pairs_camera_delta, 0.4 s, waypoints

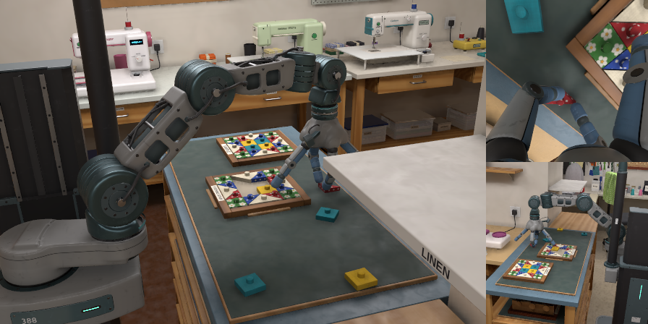R 191 43 1197, 4 92 39, -29 -36 89, 21, tips 0 -18 157, 120 0 142, 0 22 157, -121 0 141. Base. Camera 547, -4 -92 -39

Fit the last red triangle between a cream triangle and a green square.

position x=-5 y=-10 z=-3 rotation rx=+0.0 ry=-0.1 rz=+0.1 grip=-15 thumb thumb_x=+0 thumb_y=+5 thumb_z=-2 index index_x=-10 index_y=+0 index_z=+8 middle middle_x=+0 middle_y=-7 middle_z=-3 ring ring_x=+9 ring_y=+0 ring_z=+7 | base forward=+0 left=+0 turn_left=+0.0
